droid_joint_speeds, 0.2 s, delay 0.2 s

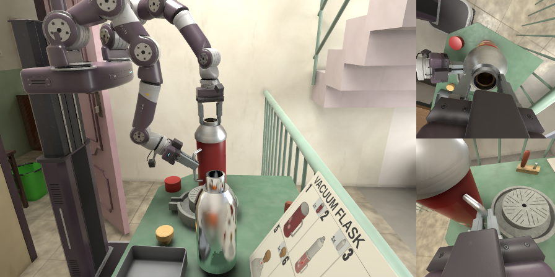R joints -7 62 74 60 0 -71 0, 423 -147 132, 81 9 -58, 11 -99 0, 11. L joints -32 57 17 65 0 40 135, 482 -74 282, 0 1 -100, 97 23 0, 57. Torso joints 933. Base. Camera 520 -1014 539, -5 94 -33, 100 4 -2

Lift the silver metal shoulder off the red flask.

[0.00, 0.00, 0.00, 0.00, 0.00, 0.00, 0.00, 1.00, 0.00, -0.05, 0.00, 0.03, 0.00, 0.02, 0.00, 0.50, 0.001, 0.000, 0.000, 0.00]
